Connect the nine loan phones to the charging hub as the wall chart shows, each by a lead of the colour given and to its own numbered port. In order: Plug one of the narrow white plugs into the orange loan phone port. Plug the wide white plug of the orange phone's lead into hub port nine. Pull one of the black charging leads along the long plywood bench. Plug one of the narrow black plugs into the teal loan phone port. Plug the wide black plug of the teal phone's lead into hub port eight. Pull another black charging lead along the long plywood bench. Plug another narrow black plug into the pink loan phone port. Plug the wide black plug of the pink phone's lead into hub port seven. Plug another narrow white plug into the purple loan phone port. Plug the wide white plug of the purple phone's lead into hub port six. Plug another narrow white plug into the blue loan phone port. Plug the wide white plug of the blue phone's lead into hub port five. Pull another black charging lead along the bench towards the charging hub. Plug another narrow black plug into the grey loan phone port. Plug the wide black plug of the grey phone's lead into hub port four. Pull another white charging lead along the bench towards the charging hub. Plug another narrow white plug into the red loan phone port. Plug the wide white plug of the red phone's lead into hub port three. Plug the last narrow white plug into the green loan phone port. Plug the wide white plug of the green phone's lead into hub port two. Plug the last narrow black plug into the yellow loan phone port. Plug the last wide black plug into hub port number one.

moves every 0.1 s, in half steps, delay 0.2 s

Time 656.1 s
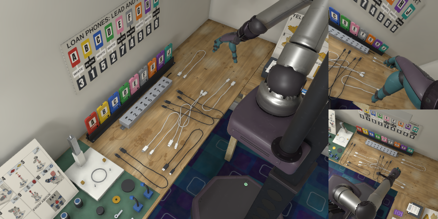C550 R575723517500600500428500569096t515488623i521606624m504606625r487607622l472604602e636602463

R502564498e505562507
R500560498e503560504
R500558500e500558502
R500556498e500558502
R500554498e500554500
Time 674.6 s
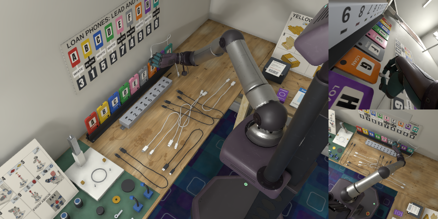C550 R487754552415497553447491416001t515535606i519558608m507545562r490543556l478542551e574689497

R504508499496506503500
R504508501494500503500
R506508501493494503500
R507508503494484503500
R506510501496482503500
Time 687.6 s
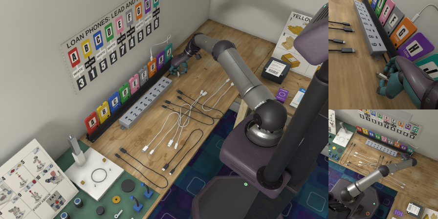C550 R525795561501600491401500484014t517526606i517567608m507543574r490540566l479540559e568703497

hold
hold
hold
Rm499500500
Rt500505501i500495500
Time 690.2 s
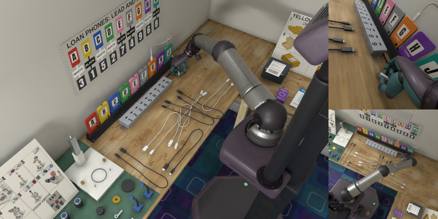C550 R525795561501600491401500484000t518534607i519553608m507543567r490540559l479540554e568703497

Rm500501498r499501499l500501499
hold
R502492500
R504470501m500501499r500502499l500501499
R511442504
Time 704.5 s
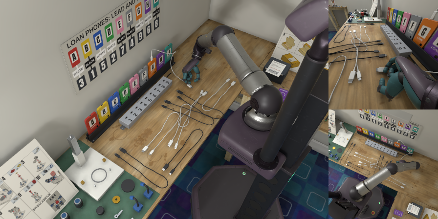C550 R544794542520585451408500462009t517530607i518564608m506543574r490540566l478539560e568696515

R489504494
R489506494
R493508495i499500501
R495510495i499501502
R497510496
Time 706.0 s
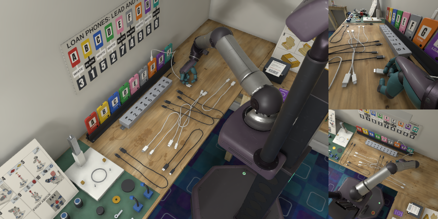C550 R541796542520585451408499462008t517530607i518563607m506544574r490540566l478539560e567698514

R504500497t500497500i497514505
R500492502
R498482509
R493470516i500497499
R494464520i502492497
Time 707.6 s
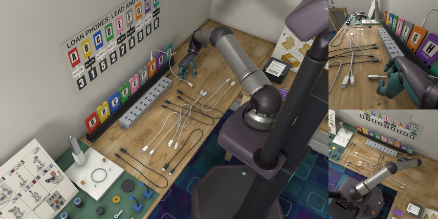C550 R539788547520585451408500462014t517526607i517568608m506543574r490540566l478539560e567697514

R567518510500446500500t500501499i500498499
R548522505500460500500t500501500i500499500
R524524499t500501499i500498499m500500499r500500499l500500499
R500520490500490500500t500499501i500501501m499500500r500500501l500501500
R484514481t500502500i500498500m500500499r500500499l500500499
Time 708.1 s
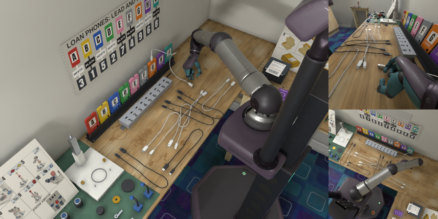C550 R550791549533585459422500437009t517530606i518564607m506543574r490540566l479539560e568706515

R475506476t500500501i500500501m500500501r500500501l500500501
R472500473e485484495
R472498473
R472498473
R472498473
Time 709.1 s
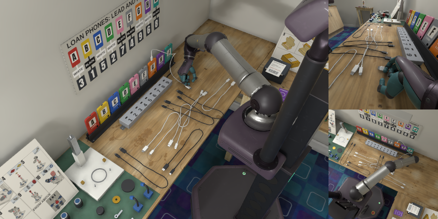C550 R542794541535585461425500433008t517530607i518564608m506543574r490540566l479539560e562703512

hold
R498498498
R493500497
R489502494
R488504492
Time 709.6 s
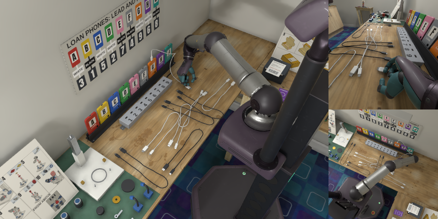C550 R542794541535585461425500433008t517530607i518564608m506543574r490540566l479539560e561702512

R490504492
R492506491i500501500
R494508491
R497510493i499502501
R499510494i499503502
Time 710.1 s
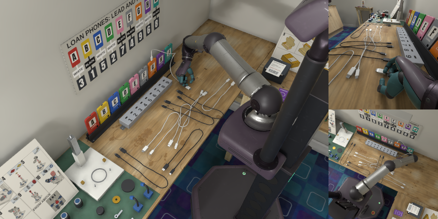C550 R539795540535585461425500433007t517530607i518562607m506543574r490540566l479539560e560703512

R499512496
Ri498505504
Ri498506505
Ri497507505
Ri497508506
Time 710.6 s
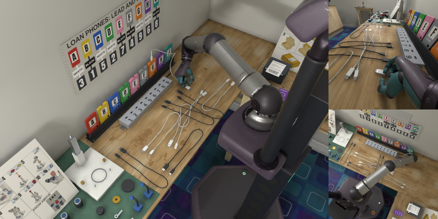C550 R539795539535585460425499433006t517530607i519560605m506543574r490540566l479539560e560703512

Ri497509506
hold
Ri497510507
R503510495t500496500i496515507
R503508495i496517507
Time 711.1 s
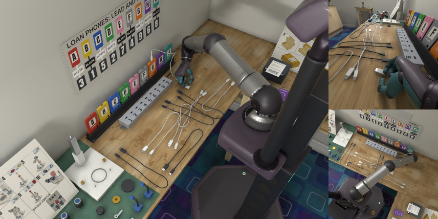C550 R538795539534585460425499433007t517530607i518561605m506543574r490540566l479539560e560704512

R502502498i496517506
R496494501i496516505
R491486506
R488476510
R489466514i501494498
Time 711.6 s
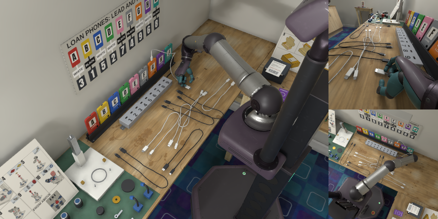C550 R538794540534585460425499434016t517526607i516572609m506543574r490540566l479539560e560703512

R487462517i502489497
R490468512i502489497
R493480507i501494498
hold
hold
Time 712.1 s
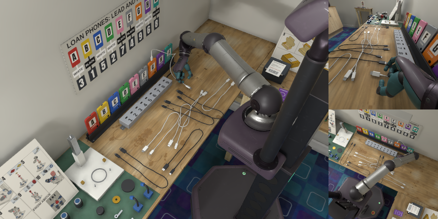C550 R535789543535585461425500433015t517526607i517570609m506543574r490540566l479539560e560703511

hold
hold
hold
R511508482500498500500
R520518468500496500500
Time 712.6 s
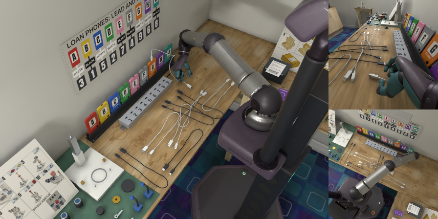C550 R535788543535585461425500433014t517526607i517568608m506543574r490540566l479539560e560703511

R524528465
R521532473500496500500
R513532483
R507528493
R503524495
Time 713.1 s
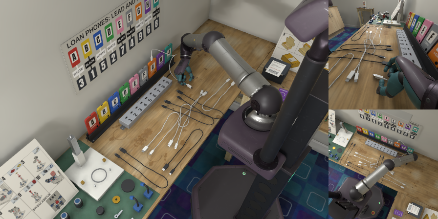C550 R538792539536585461427500432014t517526607i517568608m506543574r490540566l479539560e558700510

R502518498
hold
hold
Rt499498499i500499499
Rt500501499i501496499m500500499r500500499l500500499
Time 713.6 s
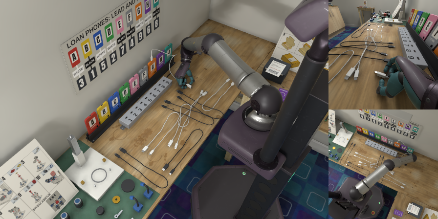C550 R539796538536585461427500432014t517526607i517568608m506543574r490540566l479539560e558703511

Rm500500497r500500497l501500497
Rt500502500
Rt499500501i499503501m500500501r500500501l500500501
R502500498l500500502
Rt500504501i500496501
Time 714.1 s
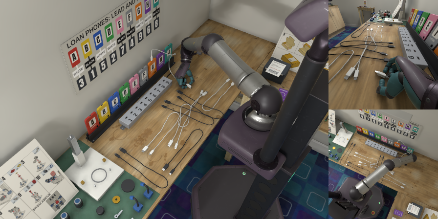C550 R539797538536585461427500432011t518527606i518564607m506543572r490540563l479539558e558704511

Ri500495500
Rt500505500i501495500
Ri501495500
Ri501495500
Rt499502500i500495500
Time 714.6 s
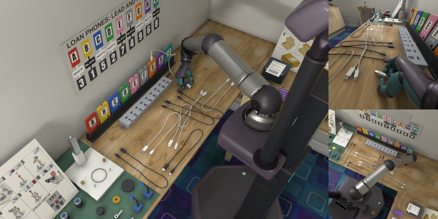C550 R539796538536585461427500432007t518531607i518562608m506543574r490540566l479539560e558703511

Rt499503500i500495500
Rt500503500i501495500
Rt500504500i501495500
Rt500502498i500497498
Rt501510495i502490494m500500498r500500498l500500498
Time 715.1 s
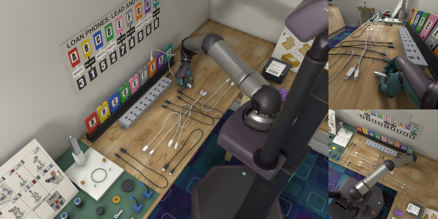C550 R539796538536585461427500432000t518534607i519555608m506543574r490540566l479539560e558703511

Rt502517490i504484489m500500497r500500497
Rt502519489i504483488m500500497l501500497
R502496500m500500497r500500497
R502490500m500500497r500500497l501501497e506492501
R502480500m500500497
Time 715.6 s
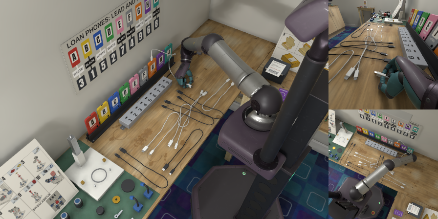C550 R539797538536585461427500432000t518535606i519554608m506543571r490540563l479539557e558704511

R502470498t501515492i503486491m500500497r500500497l500500498
R500462498t501510495i502490494m500500497l500500498
R500458498t501508495i502491494m500500497r500501497l500500498
R500468500m500500497l500501498
R502480500t501508496
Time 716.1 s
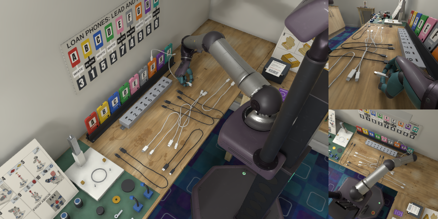C550 R539793538536585461427500432000t518536606i519554609m507544567r490540559l479540554e559700510

R502492498
Rm500501499r499501499l500501499
hold
hold
R502512498m500501499r500502499
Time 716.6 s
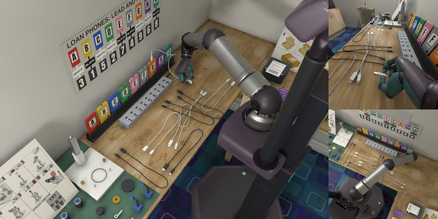C550 R539789538536585461427500432000t518535606i520554608m507544563r490541556l478541551e558697510

R500524498
R500536498
R500536498
R502526498
R502514500
hold
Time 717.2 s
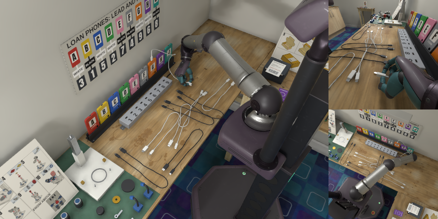C550 R539793538536585461427500432000t518535606i520554608m506545562r490543556l478541551e558701510

hold
hold
Rt501506497i500493496
Rt500502499i500498499
Rt500499500i500501500
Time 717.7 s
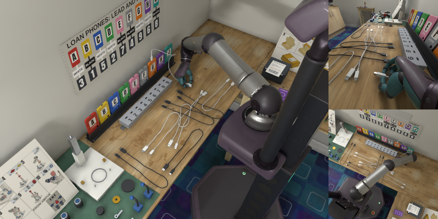C550 R539795538536585461427500432000t518535606i520554608m506545562r490543556l478541551e558703511

Rt500497501i500503500
Rt500495501i500505500
Rt499489501i499515499m500499505r500498504l500500503
Rt500492500i499512499m500498507l500499503
Rt499497499i498507499m500499508r500498507l501498506
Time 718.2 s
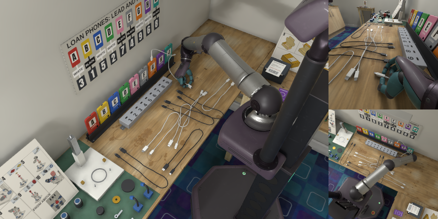C550 R539795538536585461427500432005t518531607i519558609m506545562r490543556l478541551e558703511

Rt500501499m500500506r500500504l500499503
Rm500500505r500500504l500500503
Rr500500502l500500502
Rr500500502
Rr500500502
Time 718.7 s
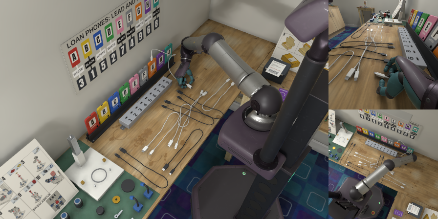C550 R539795538536585461427500432014t517526606i517568608m506544573r490541563l478540557e558703511

Rl501500501
Rr500499501
R496488503
R488470512l500499501
R479454520
R474444525
R480452522
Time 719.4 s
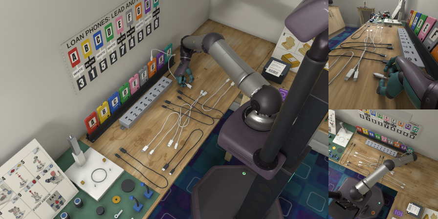C550 R537793539536585461427500432014t517526606i517568608m506544574r490540566l479539559e558702511

R489468514
hold
R500494500
hold
hold
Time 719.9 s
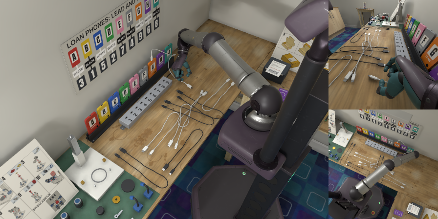C550 R534786543536585461427500432014t517526606i517568607m506544574r490540566l478539560e559702511

R512510488
R522520475e502480498
R530530466500502500500
R532532465
R523532473
R513530485
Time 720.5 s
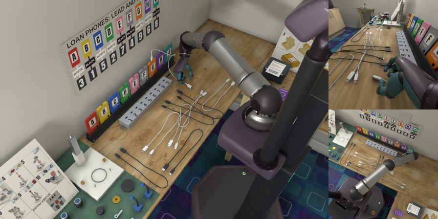C550 R537789539536585461427500432014t517526606i517568608m506544574r490540566l478539560e559700510

R510522498
R511512506
R514502511
R517500513
R517500513
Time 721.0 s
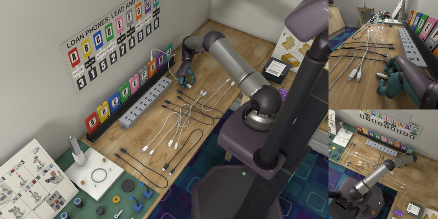C550 R540794537536585461426500432014t517526606i517568608m506544574r490540566l479539560e559700511

R517500513
R517498513
R516498511
R504492501
R494486491
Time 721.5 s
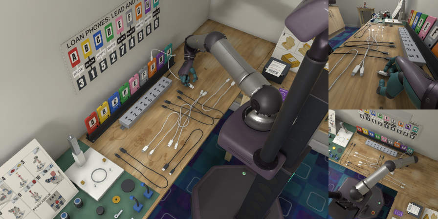C550 R543794540536585461426500432014t517526606i517568607m506544574r490540566l478539560e561702512

R487482486
R487484486
hold
hold
hold
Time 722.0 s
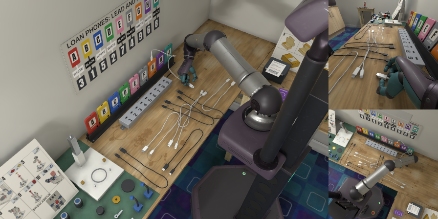C550 R542792539536585461426500432014t517526606i517568608m506544574r490540566l478539560e560700511

hold
hold
hold
hold
hold
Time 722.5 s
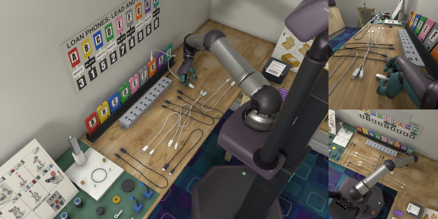C550 R542792539536585461426500432014t517526606i517568607m506544574r490540566l478539560e560699511

hold
hold
hold
hold
hold
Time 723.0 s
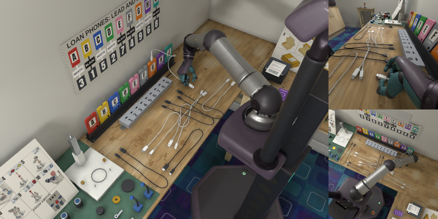C550 R542792539536585461426500432014t517526606i517568607m506544574r490540566l478539560e560699511

hold
hold
hold
hold
hold
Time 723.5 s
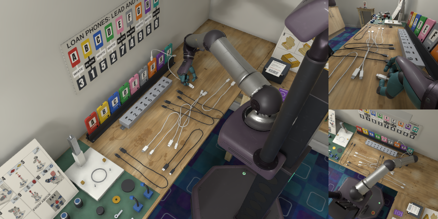C550 R542792539536585461426500432014t517526606i517568608m506544574r490540566l479539560e560699511

R498504498500504500500
R494510499500508500500
R494518499500508500500
R496522501
R498522500
R500518500
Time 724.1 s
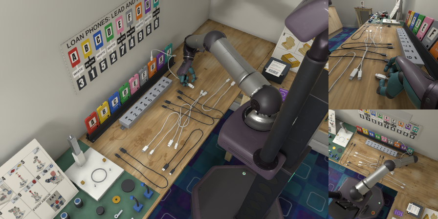C550 R541794539535585459424500435014t517526606i517568607m506544574r490540566l479539560e560700511

hold
hold
hold
R502500498
hold
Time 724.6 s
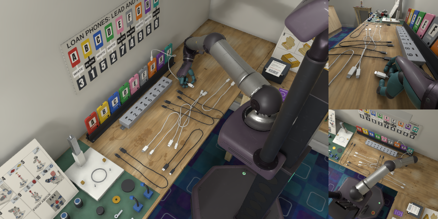C550 R541796539535585459424500435014t517526606i517568607m506544574r490540566l479539560e560703512

hold
hold
hold
R500500498
hold
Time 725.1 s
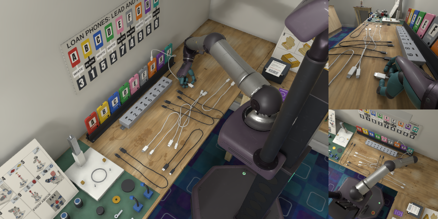C550 R541796539535585459424500435014t517526606i517568607m506544574r490540566l479539560e560703512

Rt500500501
hold
hold
hold
hold
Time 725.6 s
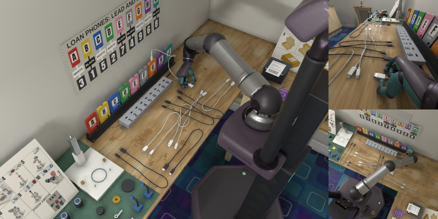C550 R541796539535585460424500435014t518526607i517568607m506544574r490540566l479539560e560703512

R501498496500496500500
R501496496500492500500
R501498496500490500500t499501500
R502502498500490502500
R502502500500492500500
hold
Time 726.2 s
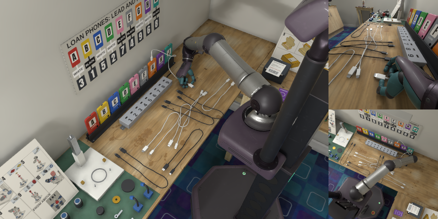C550 R541796539536585461426500433014t517526607i517568607m506544574r490540566l479539560e559703511

R502502498500498500500t500499500
Rt499499500
R502500498
Rt499499500
Rt500504500i501496500
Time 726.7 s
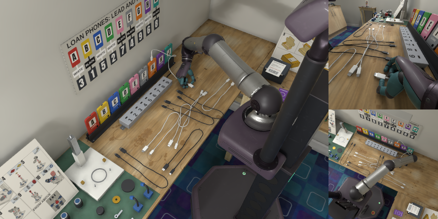C550 R541797539537585462428500430013t518527606i517568607m506544574r490540566l479539560e559704511

hold
Ri500495500
Rt500503500i500496500
Ri500496500
Rt499498500i500496500
